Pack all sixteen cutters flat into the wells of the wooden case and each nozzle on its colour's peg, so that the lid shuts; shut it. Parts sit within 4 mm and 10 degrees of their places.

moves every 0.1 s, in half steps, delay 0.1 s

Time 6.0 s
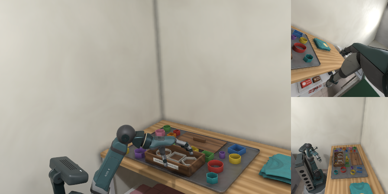C517 R519645504548588502588452496096t515488623i521606624m504606625e432694501

hold
R500498500
R500490500e500490500
R500482500e498480501
R500472500e497472499
R500464500e498464501
R502456499e503458501
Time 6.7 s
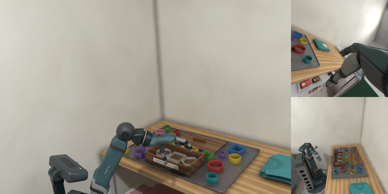C517 R519642504548588502588452496096t515488623i521606624m504606625e432691501

R500450500e512454500
R500448500e516454499
R500454500e507456500
R500458500e498458501
R500458500e497458499
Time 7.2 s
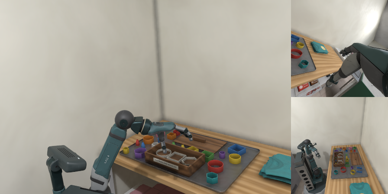C517 R519629504548588502588452495096t515488623i521606624m504606625e434679501

R500458500e500458500
R500456500e503458501
R500458500e500458500
R502458499e500458500
R500458500e497458499
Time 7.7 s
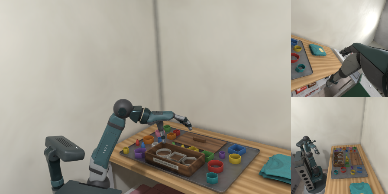C517 R519618504548588502588452496096t515488623i521606624m504606625e435668501

R501458502e500458500
R500458500e500458500
R500460500e497458499
R500458500e497458499
R500456500e500458500
